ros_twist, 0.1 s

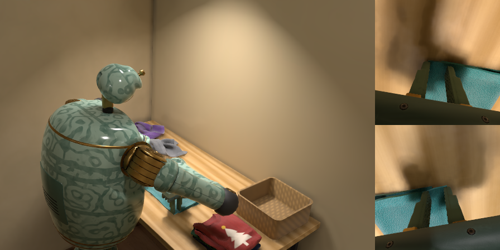R 338 -74 18, 6 1 -100, -100 -1 -6, 23. L 341 175 17, 7 0 -100, 100 -2 7, 26. Base. Camera -548 -1109 1041, 60 68 -42, 76 -64 6

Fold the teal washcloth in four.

right_twist: {linear: {x: 0.001, y: 0.001, z: 0.000}, angular: {x: -0.05, y: 0.06, z: -0.01}}
right_gripper: {position: 0.013}
left_twist: {linear: {x: 0.000, y: -0.001, z: 0.000}, angular: {x: 0.08, y: 0.00, z: 0.00}}
left_gripper: {position: 0.016}
cmd_vel: {linear: {x: 0.000, y: 0.000}, angular: {z: 0.00}}
